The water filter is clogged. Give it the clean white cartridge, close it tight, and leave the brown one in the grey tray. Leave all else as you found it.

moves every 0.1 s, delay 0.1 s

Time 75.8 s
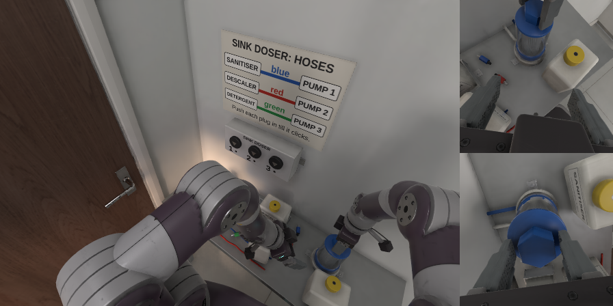C545 R592690331500600500438500422058e578575293 L552677322564577506511500401092e494570298

R499499499500501499460
R500499499500500499460
R500499500500500500490
R500499500501503500490
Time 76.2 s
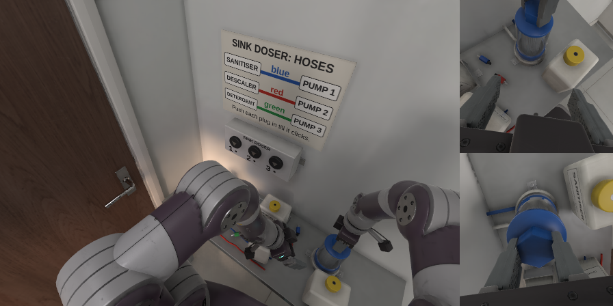C545 R592690331500600500437500422041e578575293 L552677322564576506511500401092e494570299

R500500500501520500490
R500500500501539500500
R500500500501547500500
R500500500501548500500
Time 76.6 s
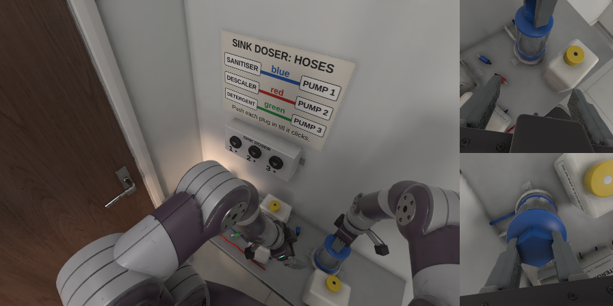C545 R592690331500600500412500453041e578576293 L552677322564576506511500401092e494570299

R500500500501548500500
R500500500501548500500
R500500500501548500500
R501500500501547500500
